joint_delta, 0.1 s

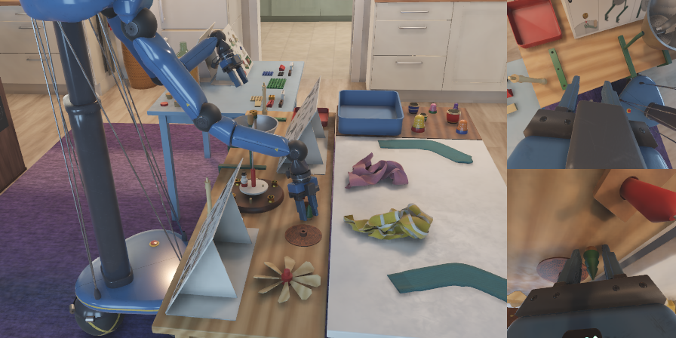R joints 40 28 51 -12 -66 42, 480 -610 18, 6 -29 -96, 98 20 0, 39. L joints 14 22 92 34 -102 -65, 600 214 221, 26 -50 -82, -89 -46 0, 44. Torso joints 702. Base. Camera -277 -1901 999, 35 81 -47, 91 -42 -4

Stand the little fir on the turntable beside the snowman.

R500500500500500500481 B500500500
